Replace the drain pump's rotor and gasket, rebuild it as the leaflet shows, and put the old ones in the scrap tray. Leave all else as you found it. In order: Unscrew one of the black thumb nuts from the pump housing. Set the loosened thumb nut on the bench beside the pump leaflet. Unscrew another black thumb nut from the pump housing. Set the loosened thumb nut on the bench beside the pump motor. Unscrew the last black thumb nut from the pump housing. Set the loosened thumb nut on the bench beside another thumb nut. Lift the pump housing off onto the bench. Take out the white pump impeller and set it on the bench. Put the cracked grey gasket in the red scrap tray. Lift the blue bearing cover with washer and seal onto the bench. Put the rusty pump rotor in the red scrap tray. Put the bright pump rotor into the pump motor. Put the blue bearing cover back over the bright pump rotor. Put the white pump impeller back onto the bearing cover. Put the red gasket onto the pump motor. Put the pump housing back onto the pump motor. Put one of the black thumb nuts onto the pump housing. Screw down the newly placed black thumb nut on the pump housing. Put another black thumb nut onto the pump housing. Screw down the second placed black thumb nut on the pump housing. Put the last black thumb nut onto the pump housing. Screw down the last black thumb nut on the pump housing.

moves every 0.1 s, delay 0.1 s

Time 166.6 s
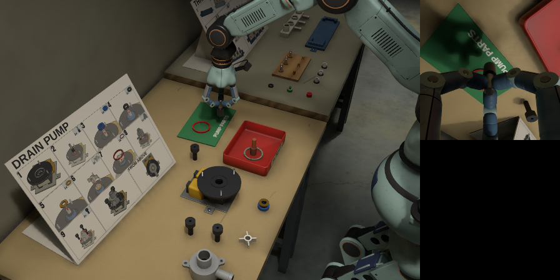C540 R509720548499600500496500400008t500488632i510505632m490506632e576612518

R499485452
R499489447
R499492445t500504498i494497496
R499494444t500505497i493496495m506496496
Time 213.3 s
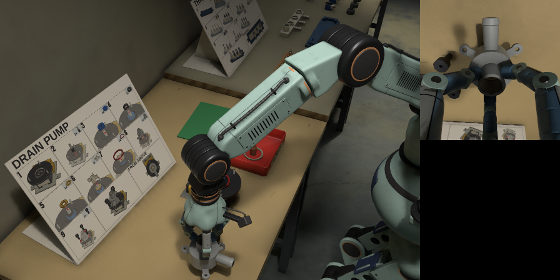C540 R499713418499600500418499443029t500480646i520512646m480512646e571616457

R504475531
R505479537
R506482543
R507486548501499499500t500514494i482491491m519490490
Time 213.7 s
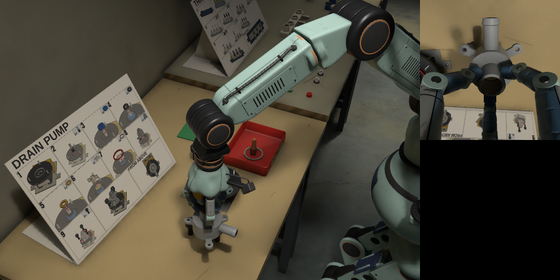C540 R501704430499600500418499443029t500480646i520512646m480512646e575609464

R508490554t500516493i480489490m522489489
R508494558t500514494i482490491m520490490
R508497559500500500500t500516493i480489490m521488489
R508500555t500517492i477489488m523486487
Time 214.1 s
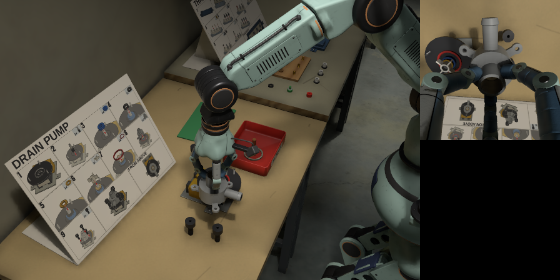C540 R504699453500600500418500442029t500480646i521511646m480513646e580600476

R507505547t500518491i476488487m524486486
R505510534
R502514519
R501517508t500515493i479490489m522488488
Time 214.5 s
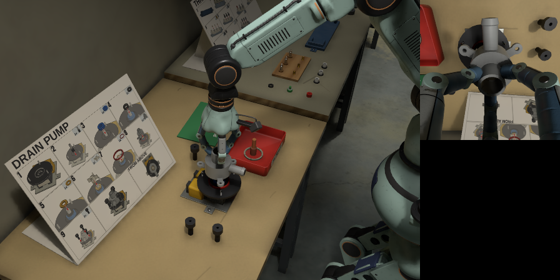C540 R507701473500600499418499442029t500480646i520511646m480512646e583597485

R500518502t500512495i482492492m518490491
R500514500
R500506500
hold
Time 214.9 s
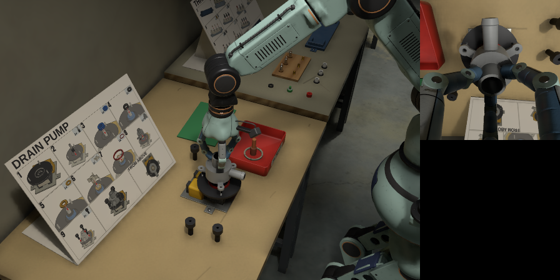C540 R507708475500600500418500442029t500480646i521512646m480512646e581599486

hold
hold
R500501500
R502502501500502500500
R502503501500503500500
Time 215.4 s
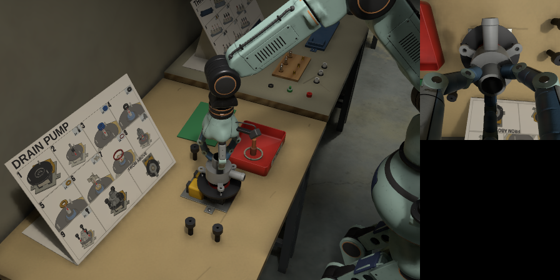C540 R508709475500600500418500443029t500480646i521512646m480512646e580599486

R501504501500502500500
R500505500
R500505500
R500505500
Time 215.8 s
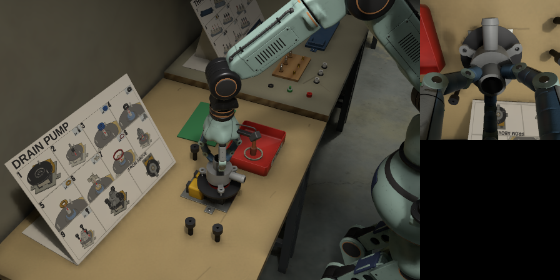C540 R508711475500600500417500445029t500480646i521512646m480512646e580600486

R501505500
R500504500
R500504500
R500504500
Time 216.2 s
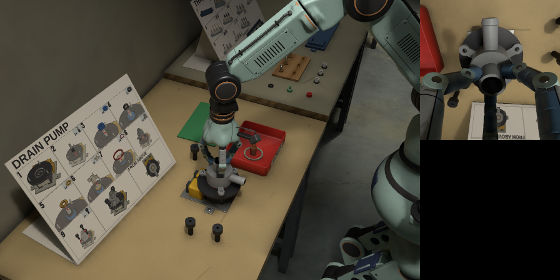C540 R508713475500600500417500445029t500480646i521512646m480512646e579601486

R500503500i481493491
R500503500
R500503500
R500502500
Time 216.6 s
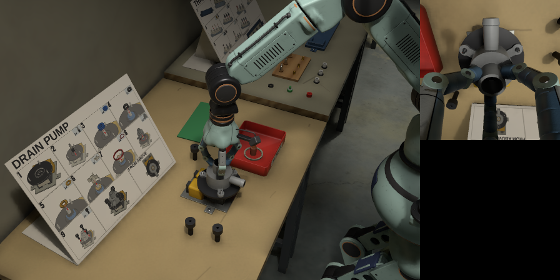C540 R508714475500600500417500445029t500480646i520512646m480512646e579601486

R500502500
R500503500
R500504500t500513494i481492491m520490490
R500500500t500516492i477490488m523488487
hold
Rt500516493
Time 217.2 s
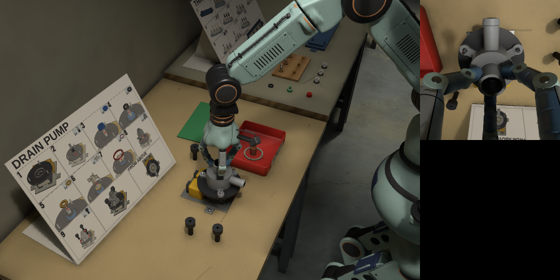C540 R508715475500600500417500445029t500480646i520512646m480512646e578601486

hold
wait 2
R500500500500501500500t500509496i486494494m515492494
R500500500500503500500t500502499i497499499m503499499
R500500500500504500500t500498500i501501500m499501500
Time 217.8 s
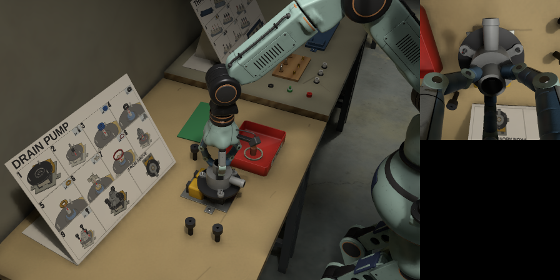C540 R508715475500600500416500446029t500480646i520512646m480513646e578601486

R500499500500503500500t500496500i503502500m497501500
R500493500500502500500t500491500i506504500m493503500
R500485500t500488500i510506500m490505500
R499480499500498500500i506504500m494503500
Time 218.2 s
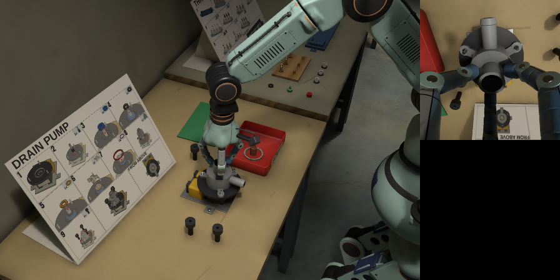C540 R508712476500600500414500449041t500473646i525515646m475515647e579601486

R498480496500493500500i503501500
R493484487500481500500
R488489478500469500500
R481496467500461499500
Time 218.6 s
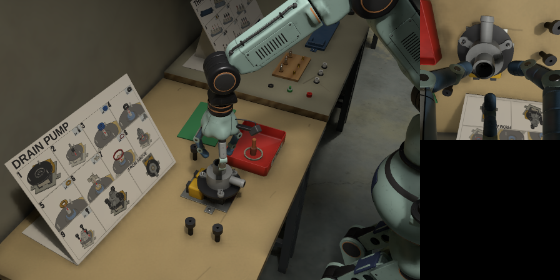C540 R506705472499600500426499433053t500466646i530517646m470517647e581599485

R477501459500457499500
R476506457500456500500
R478511460500455501500
R481516466500454501500
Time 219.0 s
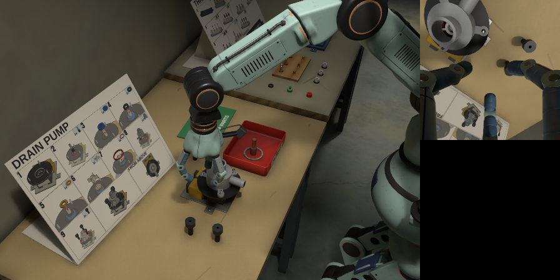C540 R497706455501600500481500402053t500466646i530517646m470517647e574606477

R484521472500455500500
R488526479499456500500
R492530485499458501500
R496525492500468501500
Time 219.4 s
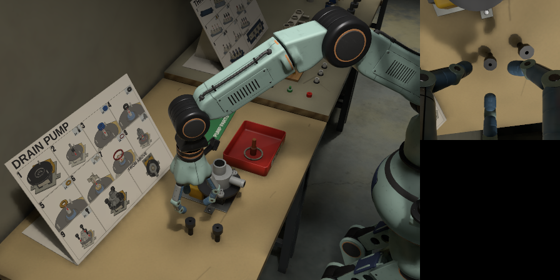C540 R490716444501600500546500411053t500466646i530517646m470517647e567618469

R498519496500479501500
R499511499500490500500
R500504501500497500500
hold
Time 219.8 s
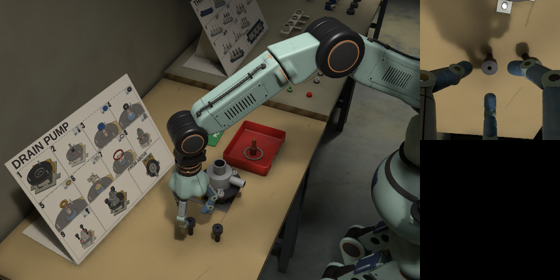C540 R489723442500600500568500427053t500466646i530517646m470517647e564623467

hold
R500506500t500504500i496498500m505497500
R500513500
R500517500t500504500
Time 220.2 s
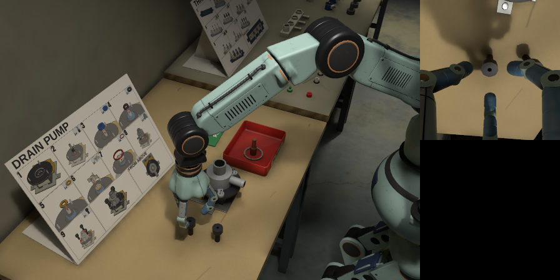C540 R489724442500600500568500427049t500468646i528516646m472516647e564623467

R500517500t500504500i496498500m504498500
R500514500t500501500i499500500m502499499
R500511500t500504499i494497499m506496498
R500506500t500501500i499499500m502498499
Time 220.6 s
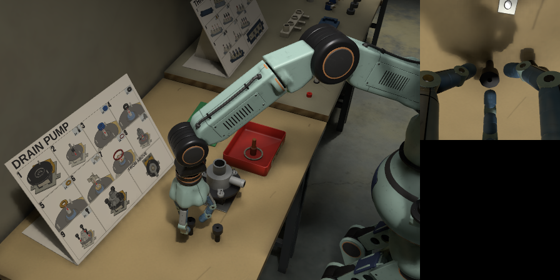C540 R489731442500600500568500427040t500472646i525514646m477514646e562626467

Rt500504499i495497498m505497498
Rt500500501i499500500m500500501
Rt500503499i495497499m504498499
Rt500500501i500500501m499500501
Rt500503500i499499501m502499501
Rt500503501i498499501m502499501
Rt500504501
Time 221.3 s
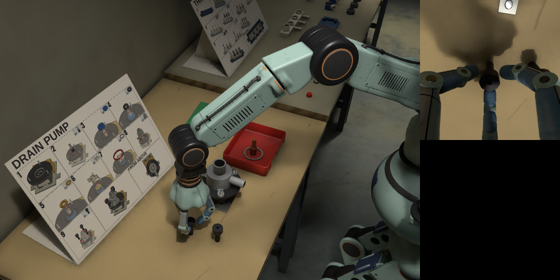C540 R489732442500600500568500427031t500475646i520512646m481511646e562627467

Rt500504500i497498500m504498500
Rt500505500i496498500m504498500
Rt500501499i496498500m501499500
Rt500505498i495497497m505497497
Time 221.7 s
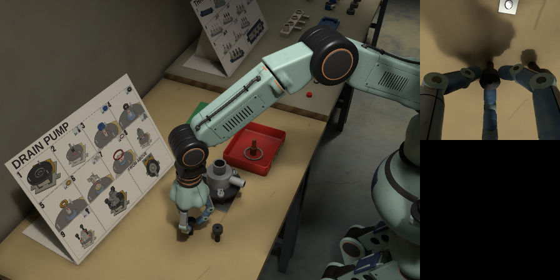C540 R489732442500600500568500427024t500480647i518510647m483510647e562627467

Rt500509496i489493494m511493494
Rt500514494i485491491m516491491
hold
hold
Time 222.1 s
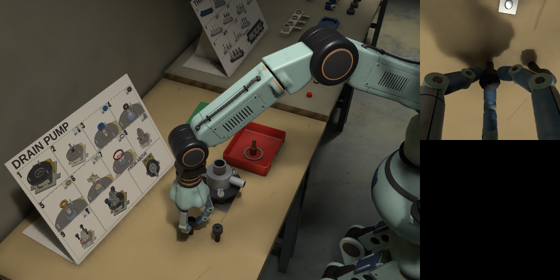C540 R489732442500600500568500427022t500481646i516509646m485509646e562627467

R500499500
R500492501500499500500m514491492
R500482501500498500500
R501472504500494500500
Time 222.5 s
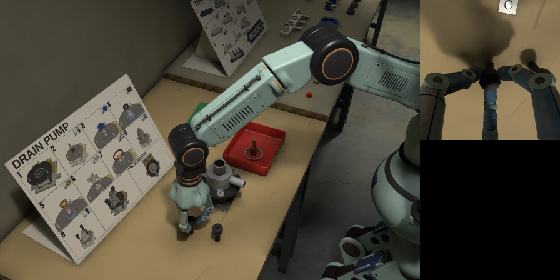C540 R489731442500600500569500427021t500481646i516509646m485509646e562626467

R501465507500490500500
R502464512500487500500
R503467517500486500500
R504472523500485499500
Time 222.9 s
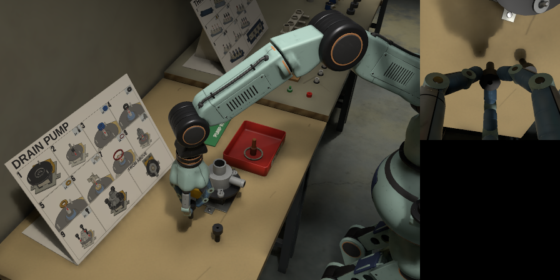C540 R490717445499600500578501437021t500481646i516509646m485509646e566618469

R505476528500484499500
R506482533500483499500
R506487538500484500500
R507492543500484500500
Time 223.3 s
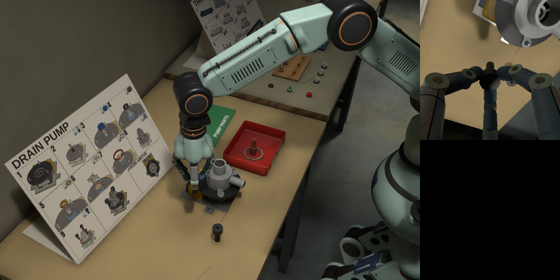C540 R492706457500600500591500458021t500481646i516509646m485509646e570611476

R508497545501484500500
R507503539501485500500
R505507530500487500500
R504511518500492499500i485493492m514490492
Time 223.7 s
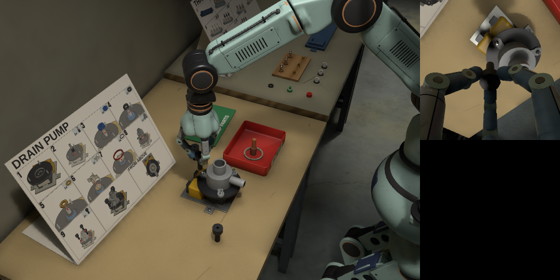C540 R495705475499600500598501480021t500481646i516509646m485509646e574606485

R502512508501496499500
R500508502501498500500
R500502501
hold
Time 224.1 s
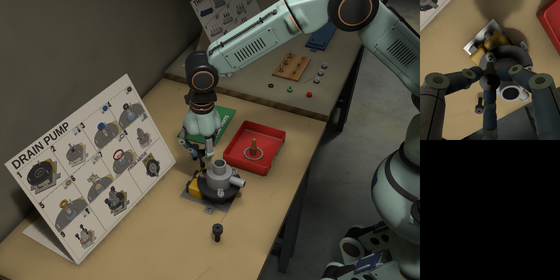C540 R496709480500600500599500489021t500481646i516510646m484509646e573607487

hold
hold
R500502499
R500503500
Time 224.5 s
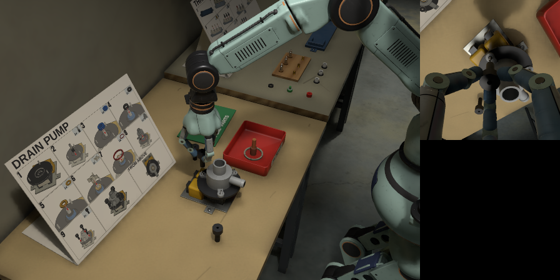C540 R496709480500600500599500489021t500481646i516510646m484509646e573606487

R500504500
R500504500
R500505500
R500505500
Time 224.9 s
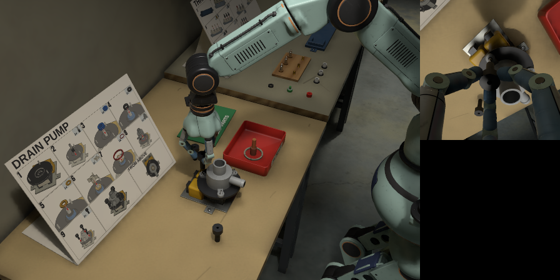C540 R496711480500600500599500489021t500481646i516510646m484509646e573607487

R500505500
R500504500
R500505500
R500505500
